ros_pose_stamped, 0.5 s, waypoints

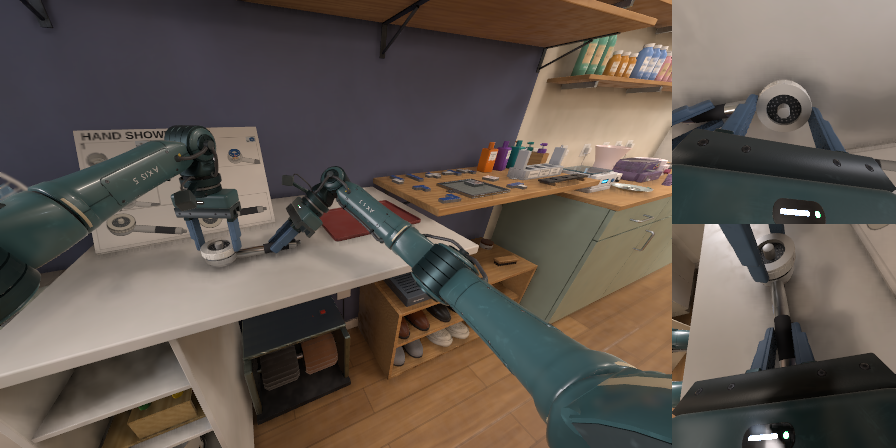R 602 -53 19, -3 76 -65, 100 4 1, 22. L 598 67 46, 0 0 -100, 38 92 0, 71. Base. Head -20 26. Camera 115 -31 305, 84 -31 -45, -34 -94 0
right_pose: {position: {x: 0.6020, y: -0.0526, z: 0.0193}, orientation: {x: -0.629, y: -0.655, z: -0.293, w: 0.300}}
right_gripper: {position: 0.0223}
left_pose: {position: {x: 0.5981, y: 0.0667, z: 0.0458}, orientation: {x: -0.195, y: -0.981, z: -0.001, w: 0.002}}
left_gripper: {position: 0.0707}
base: {forward: 0.0000, left: 0.0000, turn_left: 0.000}
head: {pan: -0.349, tilt: 0.462}

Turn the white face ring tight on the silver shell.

right_pose: {position: {x: 0.6021, y: -0.0526, z: 0.0195}, orientation: {x: -0.630, y: -0.654, z: -0.292, w: 0.301}}
right_gripper: {position: 0.0125}
left_pose: {position: {x: 0.5981, y: 0.0664, z: 0.0460}, orientation: {x: -0.198, y: -0.980, z: -0.005, w: 0.000}}
left_gripper: {position: 0.0857}
base: {forward: 0.0000, left: -0.0001, turn_left: 0.000}
head: {pan: -0.348, tilt: 0.463}
